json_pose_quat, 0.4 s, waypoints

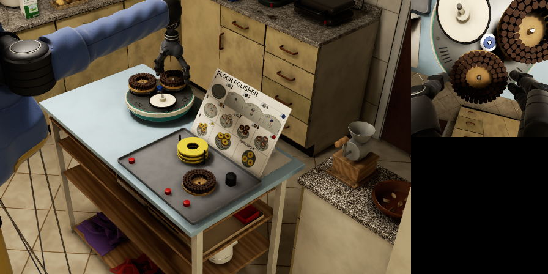R 990 -123 146, 0 -1 -100, 9 100 -1, 131, tips 0 -79 177, 15 75 179, -15 76 179. Base. Camera -885 -1337 1393, 71 40 -58, 49 -87 1
{"arm": {"position": [0.990, -0.123, 0.146], "rotation": [0.001, -0.047, -0.999, 0.003], "gripper": 0.131, "thumb": [0.000, -0.079, 0.177], "index": [0.015, 0.075, 0.179], "middle": [-0.015, 0.076, 0.179]}, "base": [0.000, 0.000, 0.000]}

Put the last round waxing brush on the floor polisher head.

{"arm": {"position": [0.973, -0.138, 0.185], "gripper": 0.132, "thumb": [0.000, -0.078, 0.177], "index": [0.015, 0.076, 0.178], "middle": [-0.015, 0.077, 0.178]}, "base": [0.000, 0.000, 0.001]}
